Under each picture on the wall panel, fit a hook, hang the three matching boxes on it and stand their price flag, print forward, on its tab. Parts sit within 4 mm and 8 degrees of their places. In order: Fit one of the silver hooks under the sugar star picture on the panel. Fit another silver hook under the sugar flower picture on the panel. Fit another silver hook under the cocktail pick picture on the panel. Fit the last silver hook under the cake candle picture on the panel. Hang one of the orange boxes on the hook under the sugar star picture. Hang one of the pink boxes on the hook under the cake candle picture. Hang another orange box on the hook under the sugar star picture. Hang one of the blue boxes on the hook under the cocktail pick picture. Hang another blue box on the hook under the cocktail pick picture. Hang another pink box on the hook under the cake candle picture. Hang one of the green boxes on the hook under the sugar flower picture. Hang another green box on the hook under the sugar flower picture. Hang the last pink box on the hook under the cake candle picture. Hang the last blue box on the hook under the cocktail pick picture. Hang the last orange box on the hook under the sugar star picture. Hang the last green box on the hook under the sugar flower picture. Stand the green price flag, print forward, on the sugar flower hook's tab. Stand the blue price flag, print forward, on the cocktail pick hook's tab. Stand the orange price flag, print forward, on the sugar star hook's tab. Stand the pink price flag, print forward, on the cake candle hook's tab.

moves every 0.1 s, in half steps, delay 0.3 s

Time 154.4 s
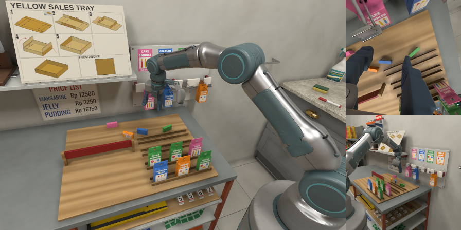C535 R492636460505599514592501461068e555542387

R499500409491572511500
R495500407492574510500
R493500404493574512500
R491500405496572512500
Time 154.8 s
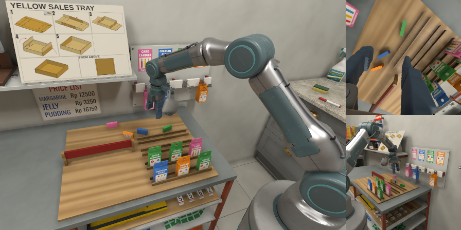C535 R493636441504600504558501418068e557534380

R494498405497572514500
R494498408499572513500
R493500413501572512500
R492502423502574513500
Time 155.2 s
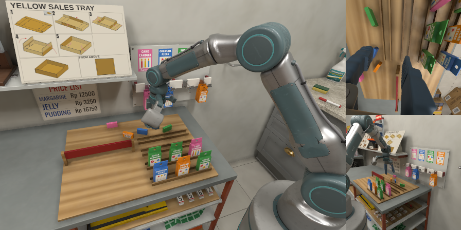C535 R491637421496600501506501400068e560525370

R494502437503574512500
R494502448505572511500
R495504457507572510500
R495504465507570507500
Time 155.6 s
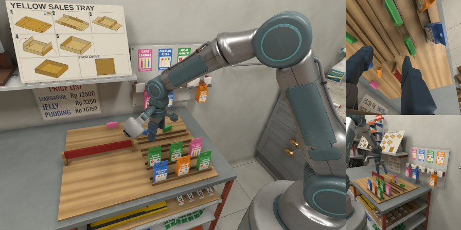C535 R489638402489599507453501412068e563518359

R498504475506556506500
R499502484505540504500
R503500493504522502500
hold
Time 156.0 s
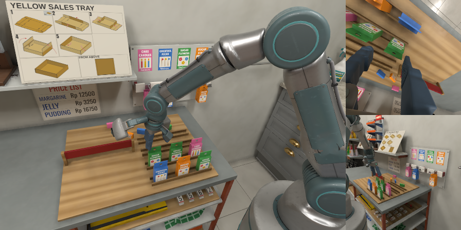C535 R487639393489598518414500449068e563516352

hold
R502496499
hold
hold
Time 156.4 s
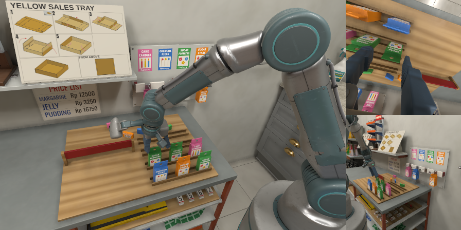C535 R487640391492597523406500466068e561516350

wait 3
R503520501
R504542502
R503556505
R504556507498498501500
R506544506
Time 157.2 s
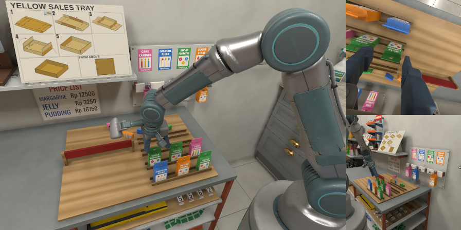C535 R486640391491597523406500466068e560517350

R508528504
R507516500
R504508499
R503500501
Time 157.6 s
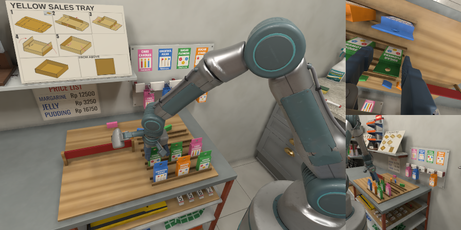C535 R487653392491597522406500465068e555522353

hold
R503496501500500500485
hold
hold
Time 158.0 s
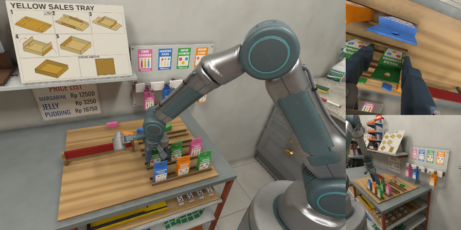C535 R487656393491597522406499465068e554523354

hold
R502492499
R503468501
R506440508
